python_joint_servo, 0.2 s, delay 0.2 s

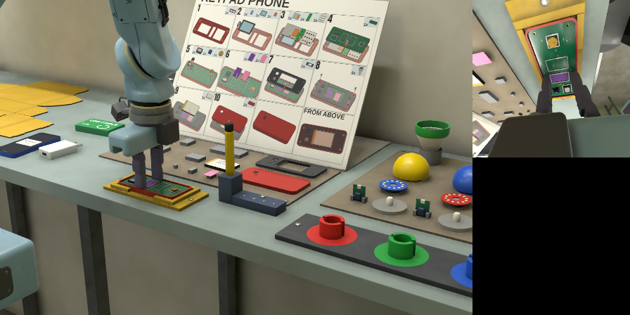R joints 39 34 28 130 -45 28 104, 426 -103 24, 0 1 -100, -100 -1 0, 28. Torso joints 524. Base. Camera -332 -830 421, 76 56 -34, 59 -81 -2
arm.servo_j([0.673, 0.591, 0.489, 2.277, -0.793, 0.482, 1.812])
arm.gripper.move(0.028)
torso.move(0.524)
base.move(0.000, 0.000, 0.000)

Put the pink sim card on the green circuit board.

arm.servo_j([0.724, 0.573, 0.551, 2.214, -0.749, 0.586, 1.704])
